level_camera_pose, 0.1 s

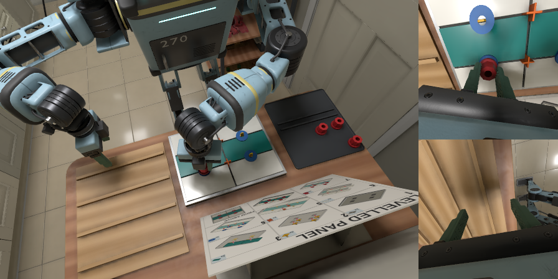R -350 595 321, 1 100 -1, -30 1 95, 81. L -65 642 281, -1 100 0, 100 1 -7, 28. Base. Camera 701, -6 86 50, 100 7 0
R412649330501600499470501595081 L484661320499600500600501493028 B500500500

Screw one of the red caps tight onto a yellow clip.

L484661320499600499583500444000
